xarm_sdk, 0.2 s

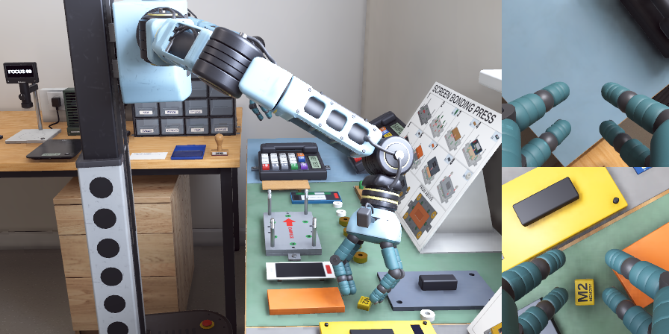R 375 -647 37, -27 -38 -88, -81 58 0, 31, tips 19 -23 131, 19 24 131, -19 23 131, -19 -23 131. L 374 286 111, 21 -23 -95, -74 -68 0, 25, tips 19 20 131, 19 -21 131, -19 -21 131, -19 20 131. Base. Camera 110 -1344 501, 12 94 -33, 99 -13 -2
right.set_servo_cartesian([375.0, -647.1, 36.7, -179.9, -27.9, -125.6])
right.set_gripper_position(235)
right.move_thumb(18.6, -23.4, 131.0)
right.move_index(18.6, 23.6, 130.9)
right.move_middle(-18.6, 22.6, 130.6)
right.move_ring(-18.6, -23.2, 131.0)
left.set_servo_cartesian([374.4, 285.6, 111.4, 180.0, -17.9, -47.5])
left.set_gripper_position(188)
left.move_thumb(18.6, 20.4, 130.9)
left.move_index(18.6, -20.6, 131.1)
left.move_middle(-18.6, -20.5, 131.4)
left.move_ring(-18.6, 20.4, 130.9)
base.move(0.0, 0.0, 0.0)

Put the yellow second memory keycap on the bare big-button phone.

right.set_servo_cartesian([375.7, -648.6, 23.4, -179.9, -27.9, -124.6])
right.set_gripper_position(199)
right.move_thumb(18.6, -20.9, 130.5)
right.move_index(18.6, 20.6, 130.4)
right.move_middle(-18.6, 20.1, 130.1)
right.move_ring(-18.6, -20.2, 130.5)
left.set_servo_cartesian([374.4, 285.5, 111.5, 180.0, -17.9, -47.5])
left.move_thumb(18.6, 20.5, 131.7)
left.move_index(18.6, -20.7, 131.1)
left.move_middle(-18.6, -20.1, 130.7)
left.move_ring(-18.6, 20.7, 131.0)
